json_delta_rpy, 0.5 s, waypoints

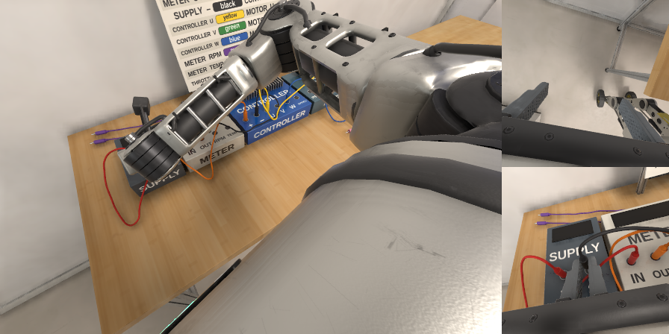R 491 -99 102, 75 -13 -64, -17 -99 0, 11. L 294 429 216, 20 -3 -98, -15 -99 0, 110. Base. Head -43 54. Camera 93 -49 478, 43 -39 -81, -68 -74 0

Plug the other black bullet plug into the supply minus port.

{"right": {"position": {"x": -0.3, "y": -0.4, "z": -3.1}, "rotation": {"roll": 0.0, "pitch": 0.1, "yaw": 0.0}, "grip": 0.00}, "left": {"position": {"x": 0.0, "y": 0.1, "z": 0.3}}}
